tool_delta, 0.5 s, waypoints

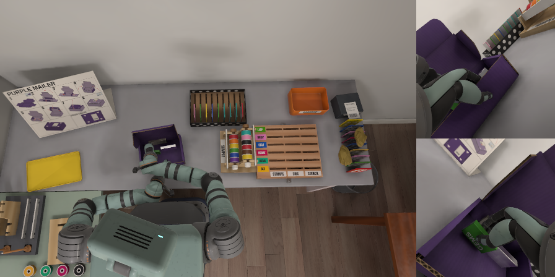R -299 1349 311, -1 100 5, -19 -5 98, 7, tips 13 29 105, 18 49 105, 3 49 105. L -213 1370 238, 12 94 32, -11 33 -94, 0, tips 13 -40 103, 18 -52 104, 5 -47 104. Base. Camera 2206, -1 96 27, 100 1 0

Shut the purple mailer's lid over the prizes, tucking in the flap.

R498499515500500501493t500506498i500497499m500498499 L500500500t500472482i499510497m499515492 B500500500
